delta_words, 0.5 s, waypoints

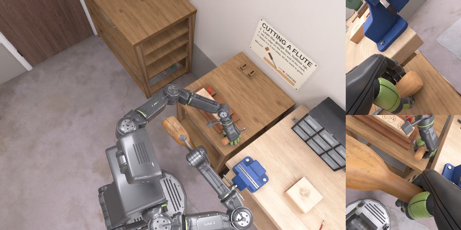R 67 1245 341, -38 92 -4, 74 33 58, 0, tips 13 52 118, 20 40 121, 5 35 117, -11 44 118, -26 45 107. L 293 1405 482, 5 100 2, -50 1 87, 37, tips 15 -19 125, 21 -72 125, 4 -70 126, -12 -71 122, -27 -75 109. Base. Camera 2278, -2 91 42, 100 2 0

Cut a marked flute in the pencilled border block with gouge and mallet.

R up 2 away 1 tipaway 1 tipleft 1t506526485i498484490m499500500r500500500l500500501 L right 0 close 20t504458484i499520494m501513495r500507500l500508500 B500500500
